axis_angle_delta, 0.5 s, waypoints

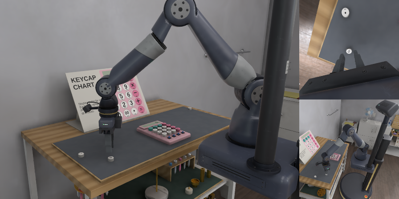R 404 355 62, 0 -1 -100, 71 -70 0, 30. Base. Camera -334 840 474, 71 -65 -26, -67 -74 1

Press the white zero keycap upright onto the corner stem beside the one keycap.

position: 0.0 0.1 0.0; rotation: 1.00 -0.08 0.03 0.3
